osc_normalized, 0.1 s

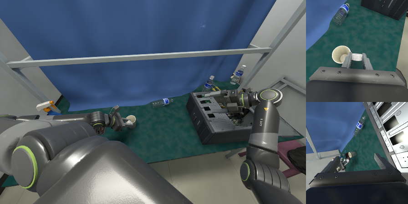R 615 27 305, -5 80 -60, 18 -58 -79, 110. L 324 394 138, 65 -26 -71, -37 -93 -1, 31. Camera 119 51 708, 56 42 -71, 60 -80 0

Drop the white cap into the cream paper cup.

[0.003, 0.002, -0.002, 0.000, 0.000, 0.000, -0.99, 0.009, 0.017, 0.001, 0.004, -0.007, 0.000, 0.51]
